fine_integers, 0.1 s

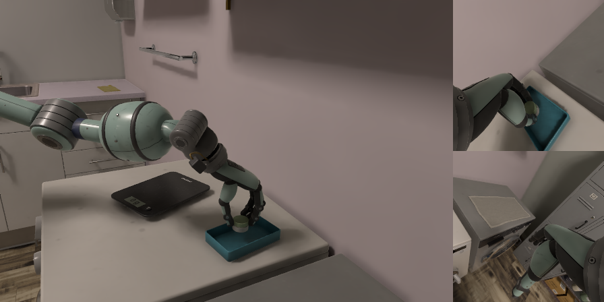R 508 21 275, 0 0 -100, 100 0 0, 96, tips 15 -12 123, 21 106 124, 4 106 125, -13 107 122. L 670 615 54, -1 0 -100, -58 -81 1, 27, tips 15 -25 124, 21 -67 126, 4 -67 125, -12 -61 122. Camera 1041 118 429, -60 72 -34, 77 64 1
50781,2150,27520,22210,22198,-4,9600,1493,-1201,12307,2112,10563,12425,394,10631,12533,-1256,10666,12163,67050,61542,5425,29840,-9632,-200,2656,1479,-2535,12430,2072,-6714,12566,354,-6668,12522,-1236,-6083,12179

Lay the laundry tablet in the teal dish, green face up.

50805,2158,27498,22212,22201,-2,9600,1492,-1200,12307,2112,10562,12425,393,10631,12533,-1256,10666,12164,67247,61513,3508,29853,-9628,-197,1162,1583,-3911,12118,2044,-5840,12342,400,-6253,12392,-1238,-6149,12182
